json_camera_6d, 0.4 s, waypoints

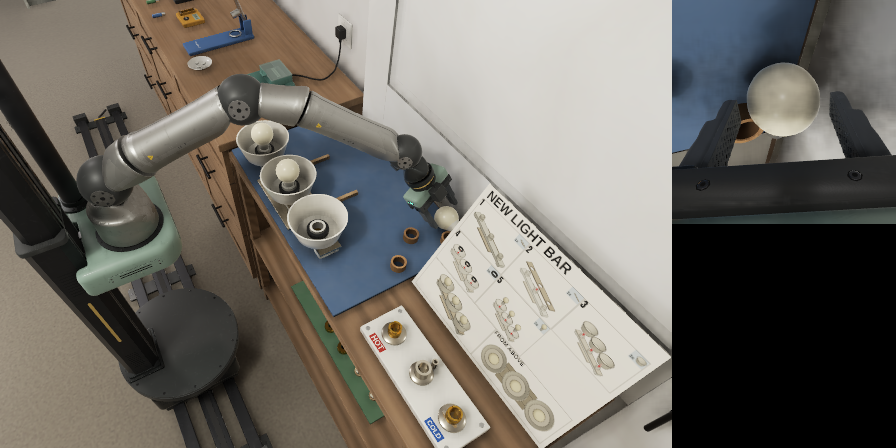R 267 -30 1167, 52 58 63, 65 -75 15, 68. Base. Camera 953, 1 -62 -78
{"arm": {"position": [0.267, -0.030, 1.167], "rotation": [-0.557, -0.328, 0.763, 0.646, -0.749, 0.149], "gripper": 0.068}, "base": [0.000, 0.000, 0.000]}

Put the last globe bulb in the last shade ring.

{"arm": {"position": [0.277, -0.018, 1.180], "rotation": [-0.556, -0.327, 0.764, 0.644, -0.751, 0.147], "gripper": 0.068}, "base": [0.000, 0.000, 0.000]}
